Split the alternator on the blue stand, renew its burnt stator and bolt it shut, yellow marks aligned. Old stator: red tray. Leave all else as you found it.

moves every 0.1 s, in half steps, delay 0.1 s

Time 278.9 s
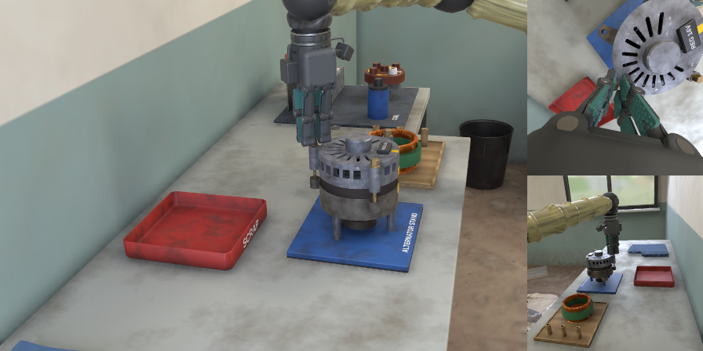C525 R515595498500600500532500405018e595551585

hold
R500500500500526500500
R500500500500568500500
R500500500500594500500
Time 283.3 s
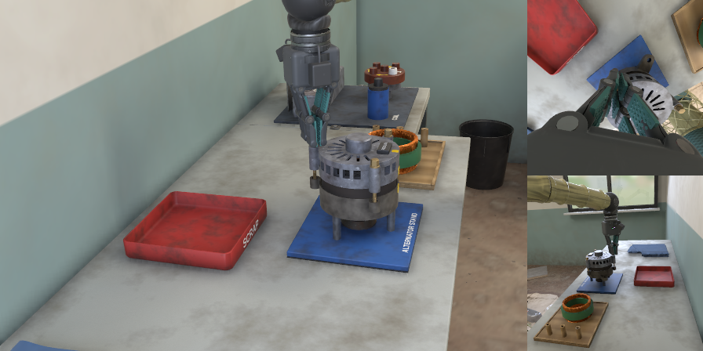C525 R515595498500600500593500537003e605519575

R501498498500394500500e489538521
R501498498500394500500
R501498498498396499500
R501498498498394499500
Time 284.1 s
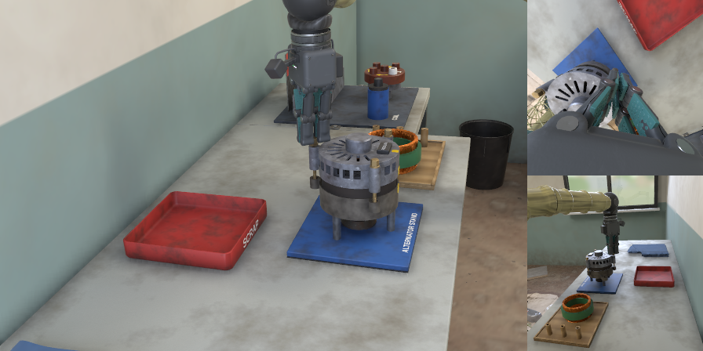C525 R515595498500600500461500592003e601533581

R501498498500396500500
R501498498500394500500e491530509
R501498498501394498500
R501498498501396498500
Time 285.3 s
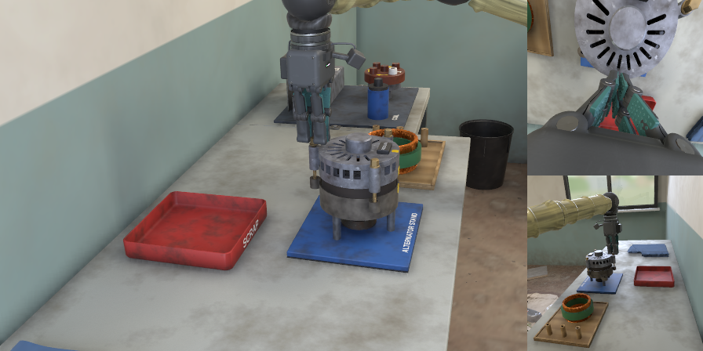C525 R515595498500600500466500406003e596548585

R502496496500416500500
R502496496500438500500
R502496496500466500500
R502496496500488500500
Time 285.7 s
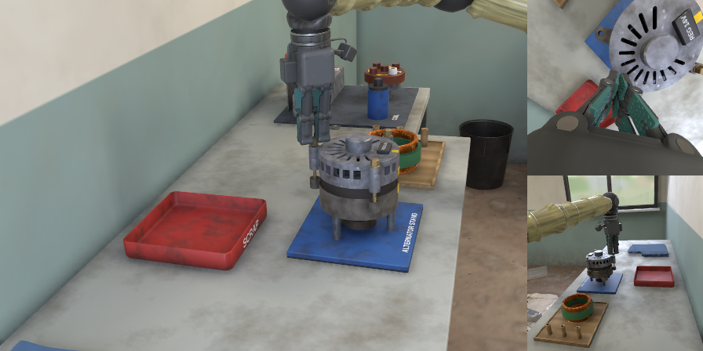C525 R515595498500600500526500404003e596550585

hold
hold
R502496496500502500514
hold
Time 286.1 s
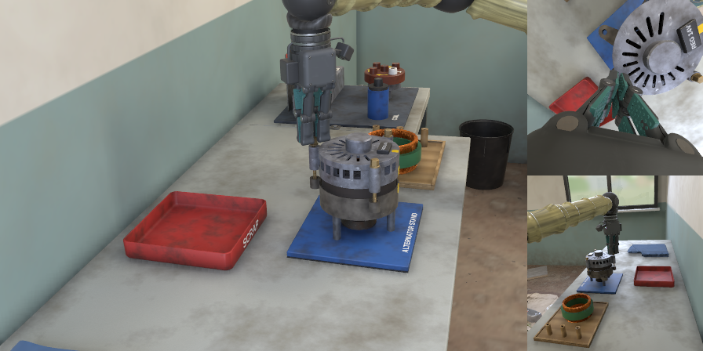C525 R515595498500600500532500405003e595551585

R501498498
hold
R500502500500508500500
R501500498500542500500
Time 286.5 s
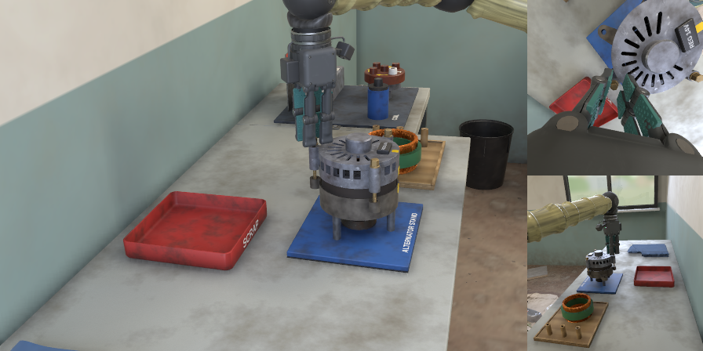C525 R515595498500600500531500405020e595550585

R501498498500580500500
R500498500500598500500e502488496
R500500500500600500500
R500500500500600500500
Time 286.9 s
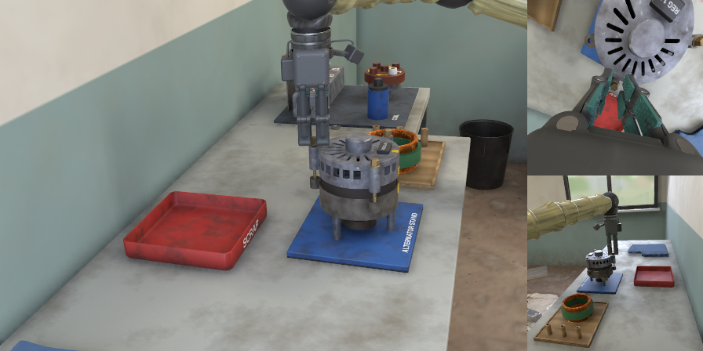C525 R515595498500600500491500400020e596548585

R501498498500604500500
R501498498500606500500
R500500500499606502500
R500500500499604502500e505486498
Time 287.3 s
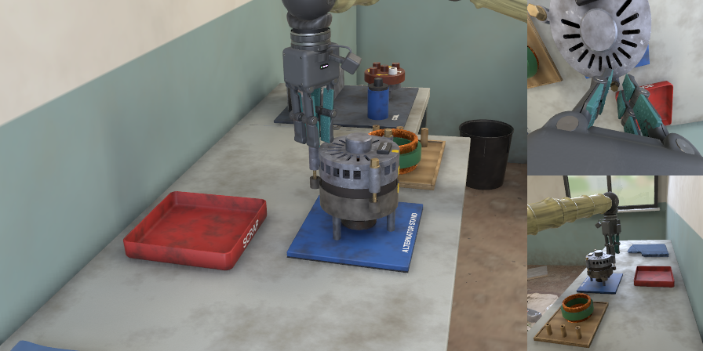C525 R515595498500600500424500435020e597544584

R502498501500604500500
R500498500498606499500
R501498498500606500500
R501500498500606500500
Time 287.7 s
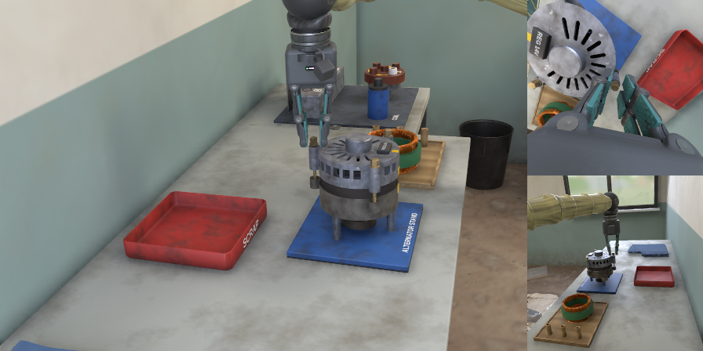C525 R515595498500600500402500519020e599540583

R501500498500604500500
R500500500500604500500
R500498500500606500500e507480495
R501498498500606500500
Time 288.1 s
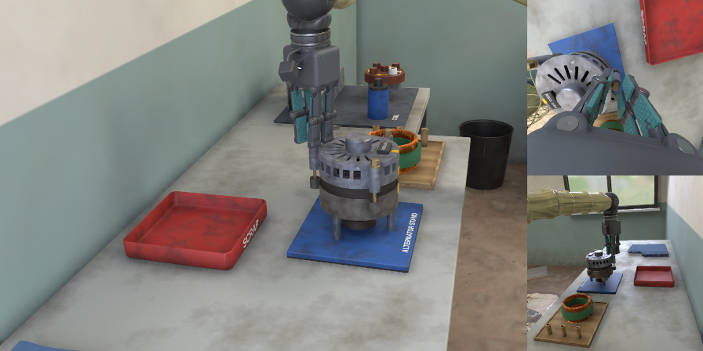C525 R515595498500600500445500583020e600534581

R501498498500604500500
R500500500500604500500
R500500500500604500500
R500500500502604501500
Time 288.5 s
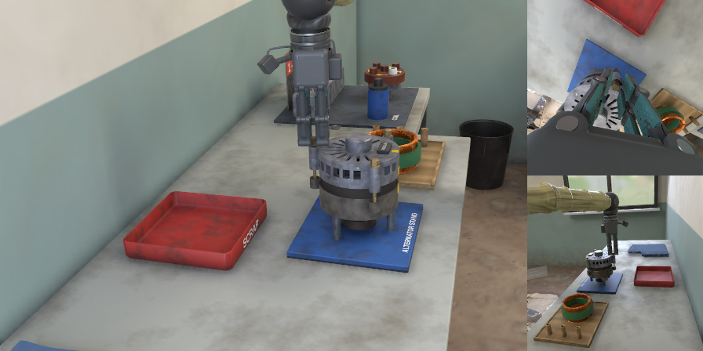C525 R515595498500600500521500598020e602529579

R501498498502604501500e509472487
R501498498500606500500
R500498500499606502500
R500500500500606500500
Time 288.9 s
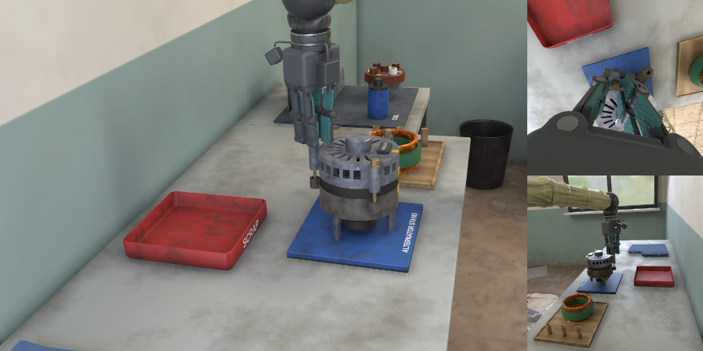C525 R515595497500600500585500553020e604522576

R501498498500592500500
R500500500500572500500
R500500500500546500500
R503500499500518500500
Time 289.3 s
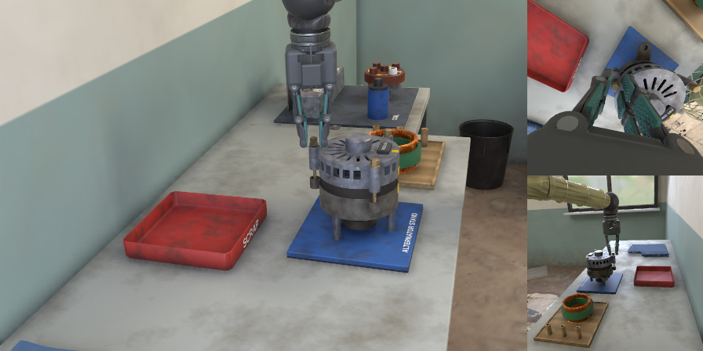C525 R515595498500600500599500488020e606516572

R500498500
hold
R500498500500500500480
hold
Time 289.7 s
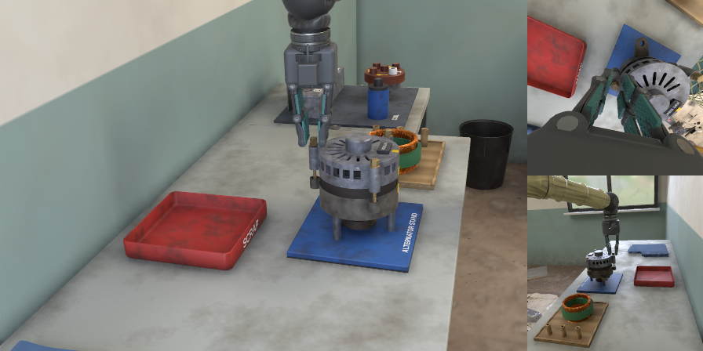C525 R515594498500600500598500480020e607515572

hold
R501500498
R501500498500490500500
R501500498500452500500
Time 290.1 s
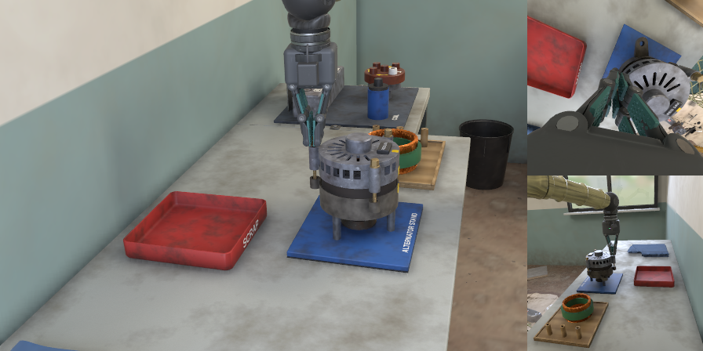C525 R515595498500600500598500479003e607515572

R501498498500414500500
R501498498500396500500
R501498498500394500500
R501498498500394500500
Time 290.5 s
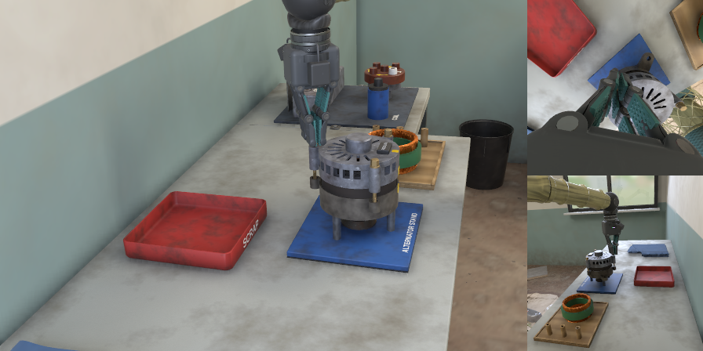C525 R515595498500600500594500533003e605520575

R501498498500394500500e487538520
R501498498500396500500
R501498498500396500500
R501498498500394500500
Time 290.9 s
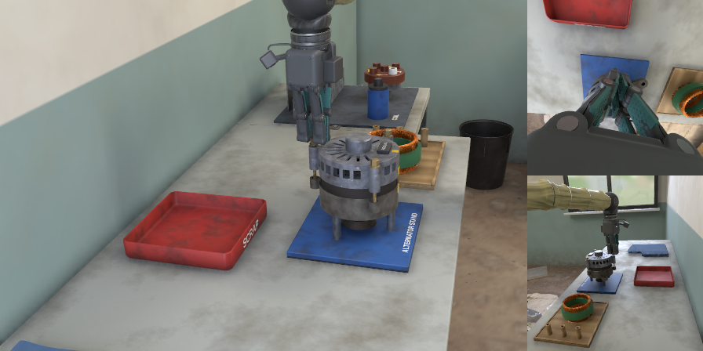C525 R515595498500600500542500591003e602527579

R501498498498394499500
R501498498498394499500
R501498498500394500500
R501498498500394500500
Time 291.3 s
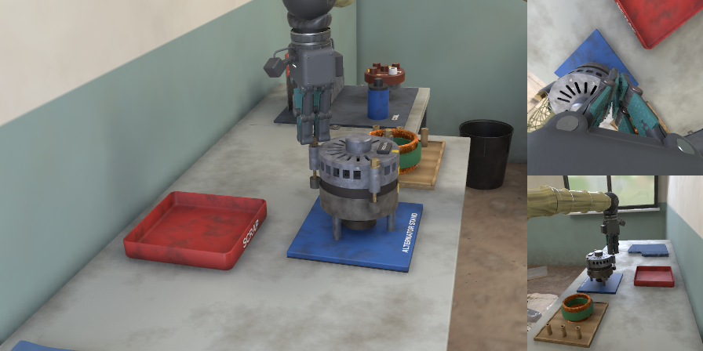C525 R515595498500600500464500593003e601533582

R501498498500394500500
R501496498500394500500e490528506
R501496498500396500500
R501496498500396500500
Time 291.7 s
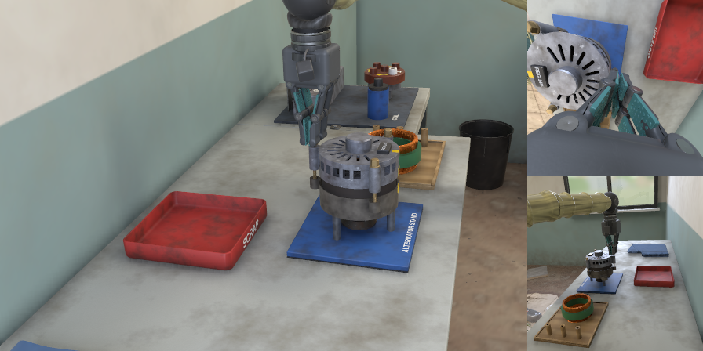C525 R515595498500600500408500539003e599539583

R502496496500396500500
R502496496500396500500
R501496498500394500500
R501496498500394500500
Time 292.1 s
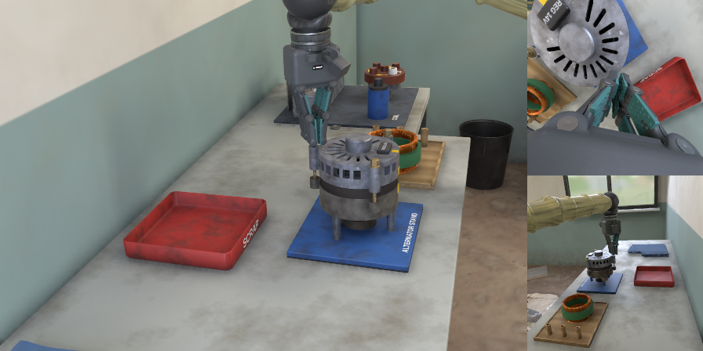C525 R515595498500600500407500463003e598543584

R501496498500396500500e492524503
R502496496500402500500
R502496496500420500500
R502496496502442501500
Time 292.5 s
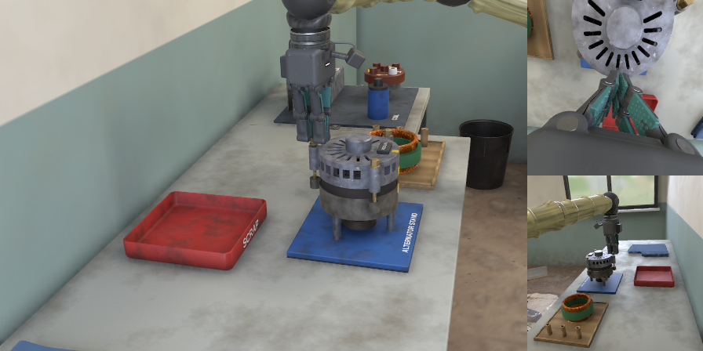C525 R515595498500600500460500408003e596548585

R501496498502468501500
R501498498500488500500
hold
R501496498
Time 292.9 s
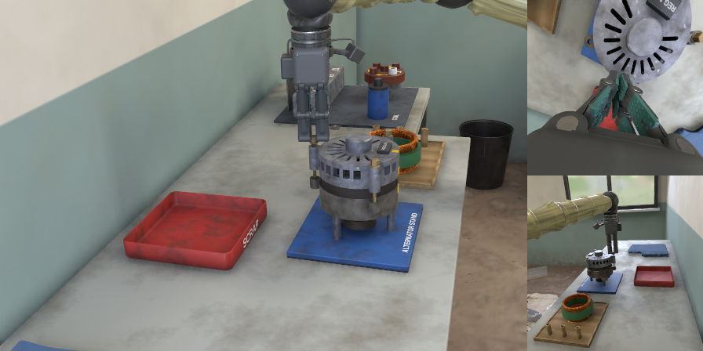C525 R515594498500600500487500401003e596548585

hold
hold
hold
R500502500
R500506500
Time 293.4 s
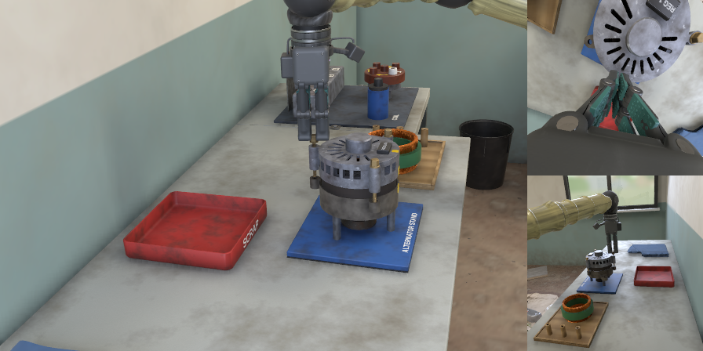C525 R515594498500600500487500401003e596548585

hold
R501500498500500500522
R501498498
hold
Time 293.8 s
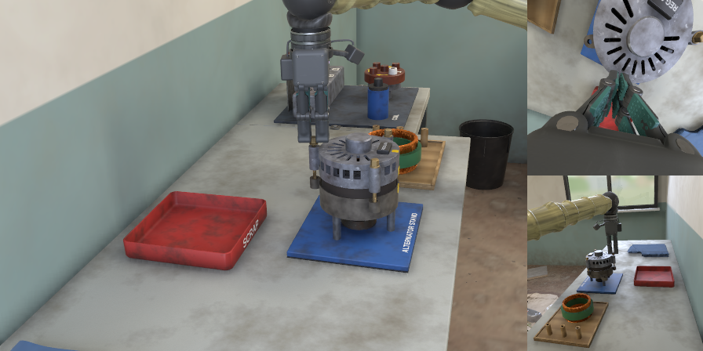C525 R515595498500600500487500401003e596549585

hold
R500498500
R501482498
R501468498500506500500
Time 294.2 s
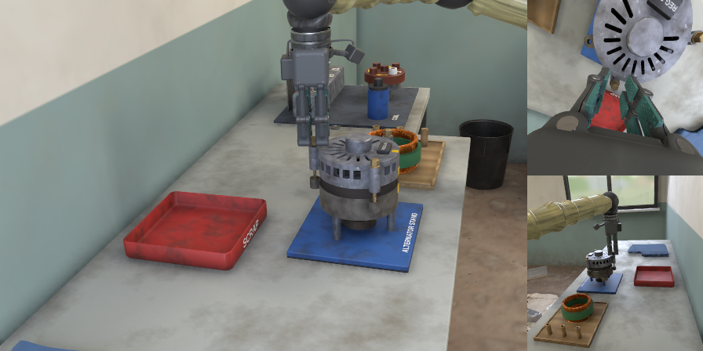C525 R515594498500600500487500401028e596549585

R505468494500524500500
R510478489500546500500
R512490486500570500500
R514496482500588500500e503484495
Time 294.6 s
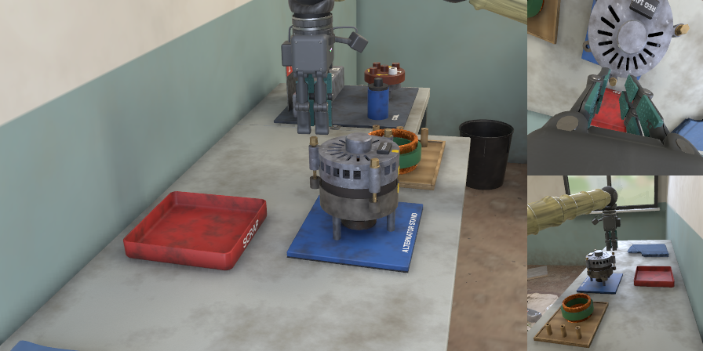C525 R516588497500600500469500405028e597545584

R517500480500596500500
R517500480500598500500
R517500480500598500500
R517498480498598499500
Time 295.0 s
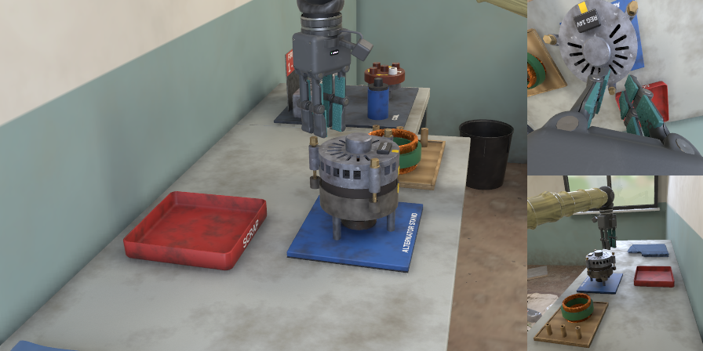C525 R519588493500600500415500447028e598540583

R517500480498600499500
R517500480500600500500
R517500480500598500500e507476490
R517498480500598500500e507476490
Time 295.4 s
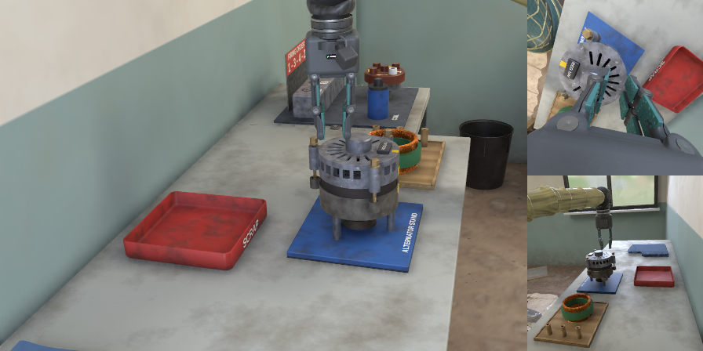C525 R523588488500600500402500519028e599534580

R516500482500600500500e508472489
R517500480500600500500
R518500478500598500500
R517498480499598502500
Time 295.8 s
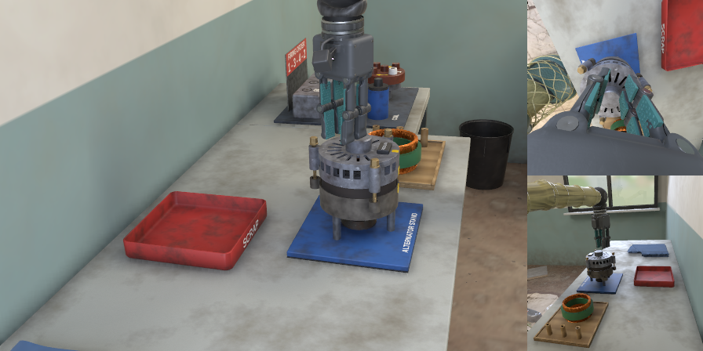C525 R527588484500600500441500581028e601528578

R516500482500598500500
R517500480500598500500
R516500479500598500500
R517498480500598500500e515466481
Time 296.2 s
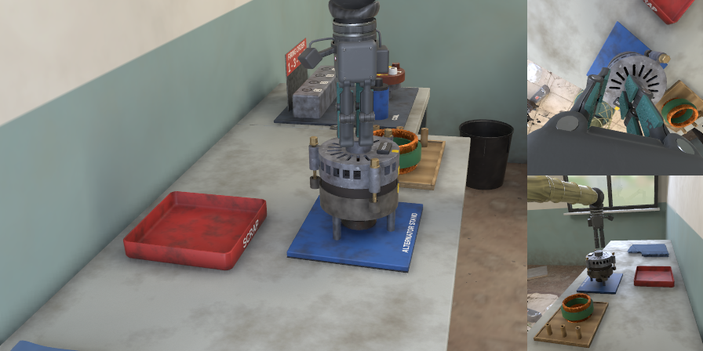C525 R530589480500600500511500599028e604519573

R517498480500598500500
R516500482500598500500
R516500482500594500500
R516500482500586500500
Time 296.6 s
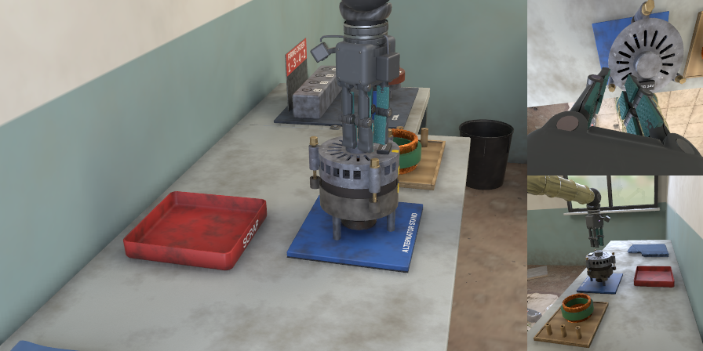C525 R534589475500600500575500566028e608511568

R511500488500566500500
R506498492500542500500
R505498496500522500500
R501500498
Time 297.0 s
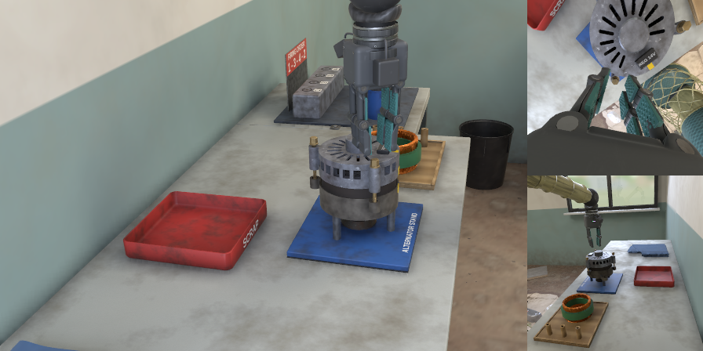C525 R537588473500600500598500521028e611504562

hold
hold
hold
hold
hold
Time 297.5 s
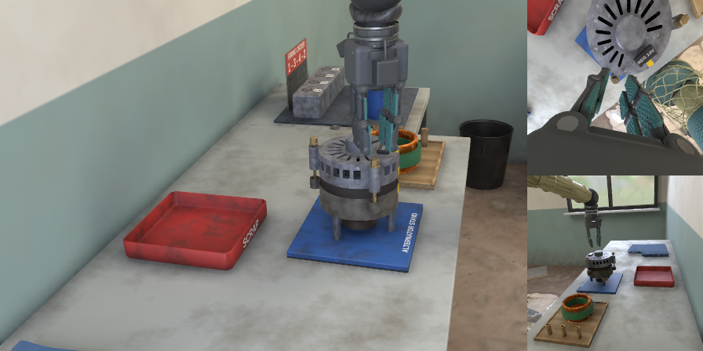C525 R537589472500600500598500518028e611503562

hold
R500500500
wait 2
R500514500
R500528500
R502534501
R503530499
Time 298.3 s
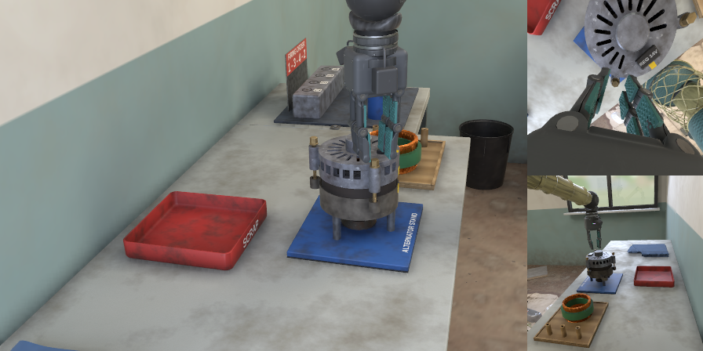C525 R537593473500600500598500518028e610504562

R501516498
hold
hold
R503498499499500502472
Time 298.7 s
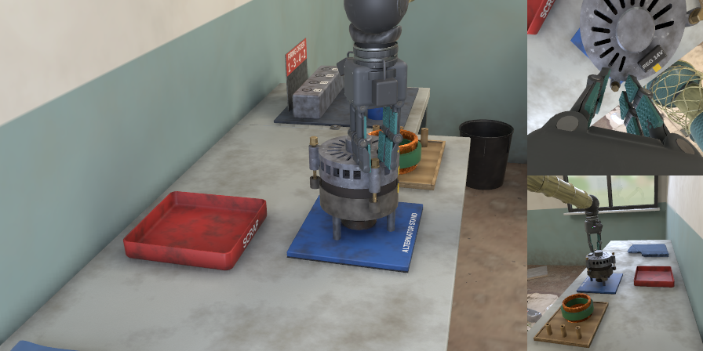C525 R537596472500600500598500518028e609505562

hold
R500498500500500500500
hold
hold
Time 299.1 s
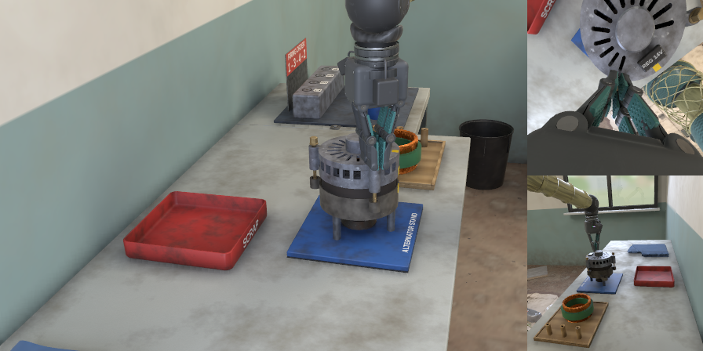C525 R537596472500600500598500518004e609505562

hold
R500500500500474500500
R500500500500430500500
R500498500500400500500
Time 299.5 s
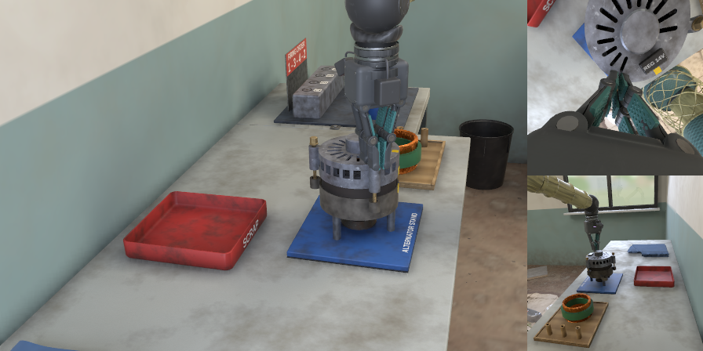C525 R537596472500600500597500526003e609506563

R500498500500392500500
R500498500500390500500
R500498500500392500500e479548527
R501498498500394500500
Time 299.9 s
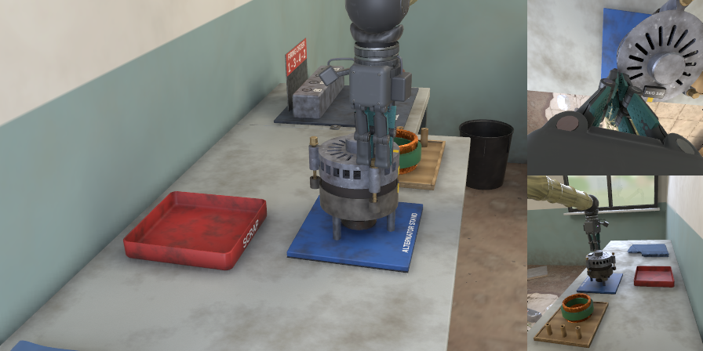C525 R537596472500600500541500591003e605515569

R501498498500396500500
R501498498500396500500
R500498500501394498500
R500498500501394498500
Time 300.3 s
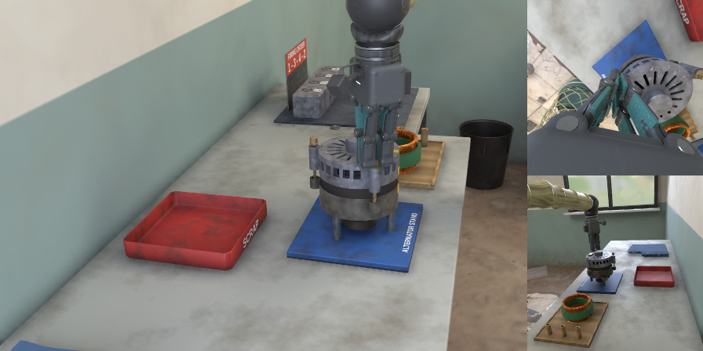C525 R537596472499600500463500593003e601524573

R501498498500396500500
R501498498498394499500
R501498498500394500500e485540510
R501498498500394500500
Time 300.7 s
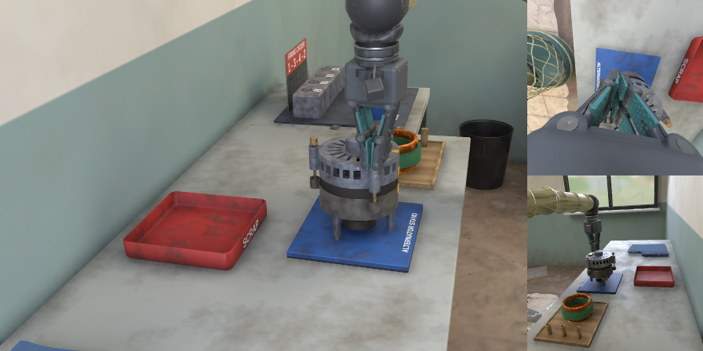C525 R537596473500600500408500539003e598531575

R501498498500396500500
R501498498500396500500
R501498498501394498500
R501498498501394498500
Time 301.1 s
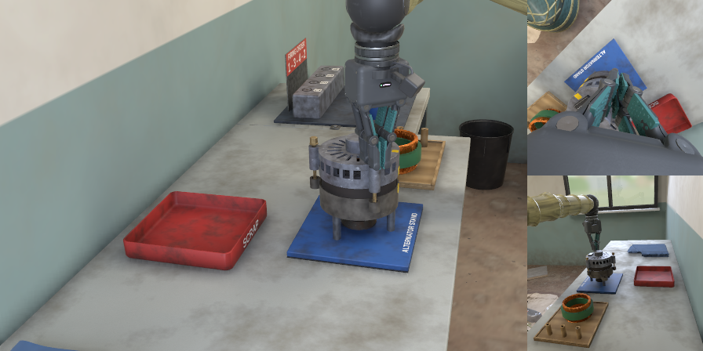C525 R537596473500600500408500462003e596538577

R501498498500394500500
R501498498500394500500e490530506
R501498498500394500500
R501498498500394500500
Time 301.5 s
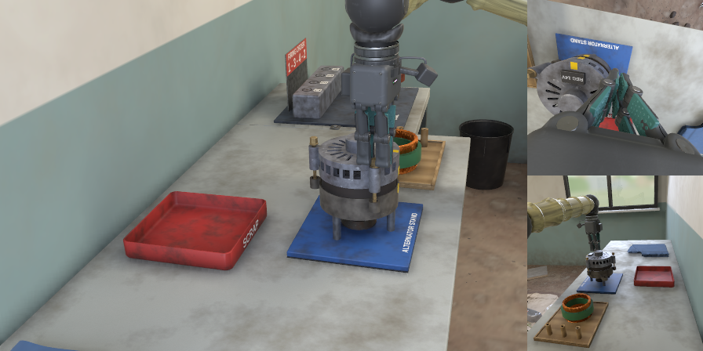C525 R537596473500600500463500407003e593544578

R501498498500396500500
R501498498500396500500
R501496498500412500500e493524501
R501498498500444500500
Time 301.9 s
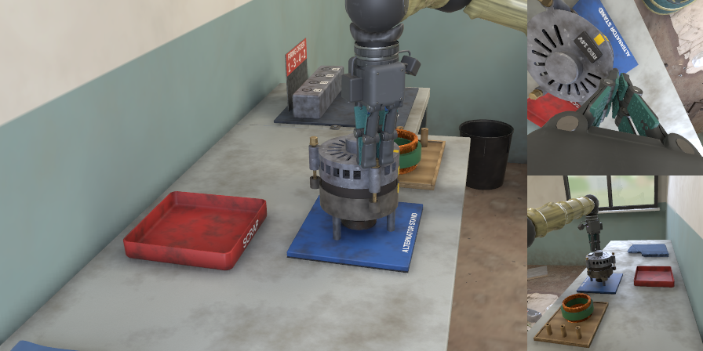C525 R537596473500600500539500408003e592549578

R501498498500474500500
hold
hold
R501498498500500500514
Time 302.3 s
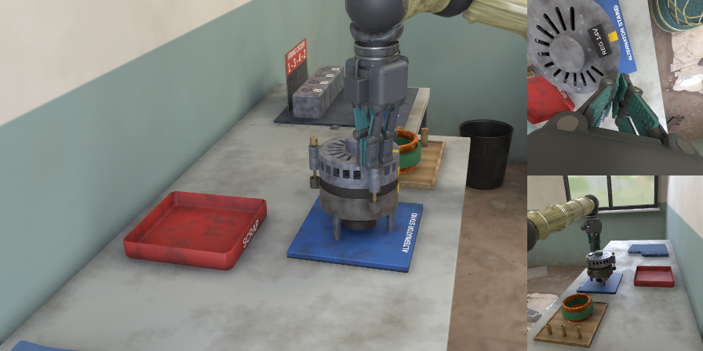C525 R537596473500600500555500417003e591552578

hold
hold
hold
R500500500500508500500
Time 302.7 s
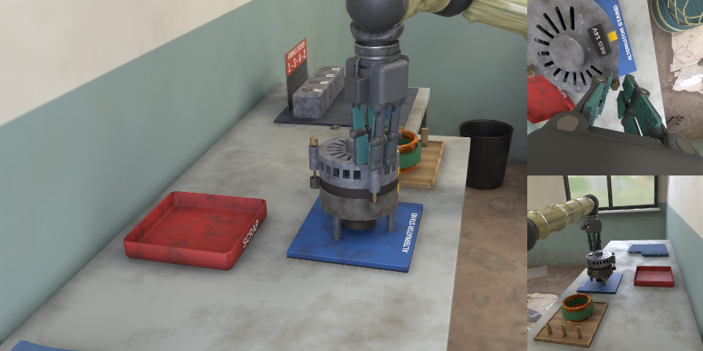C525 R537595472500600500555500417020e591551578

R500500500500544500500
R500498500500584500500
R501498498500602500500
R501498498500604500500
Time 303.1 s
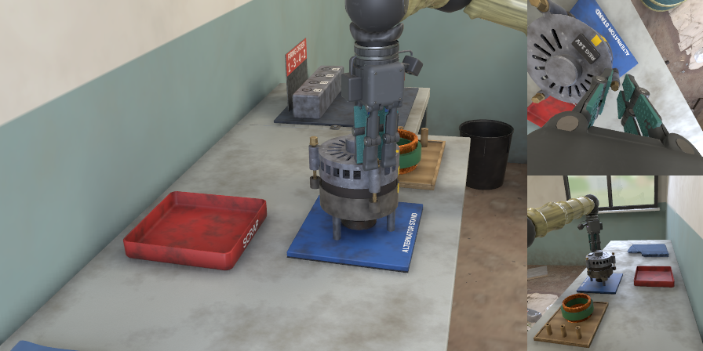C525 R537595472500600500516500401020e592549578

R500500500500606500500e507480499
R500500500500606500500
R500500500500606500500
R500498500500604500500
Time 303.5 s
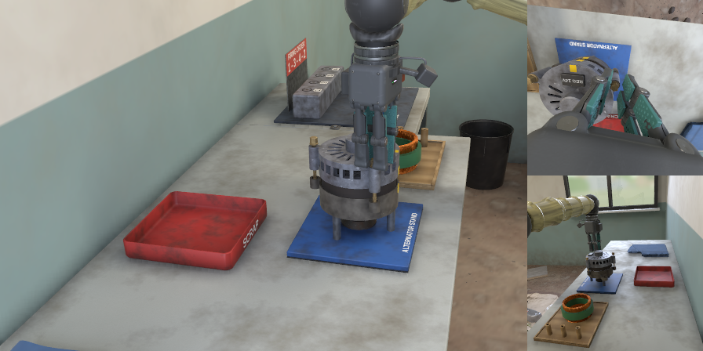C525 R537596472500600500440500420020e593544577

R500498500499604502500e508478497
R500500500499604502500
R502500501500604500500
R501498498500606500500
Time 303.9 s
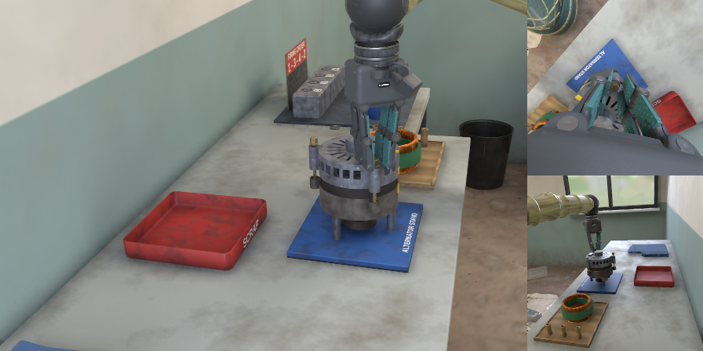C525 R537596473500600500401500486020e595538577

R501498498500606500500
R500500500500606500500
R500500500500604500500e510474494
R501498498499606502500
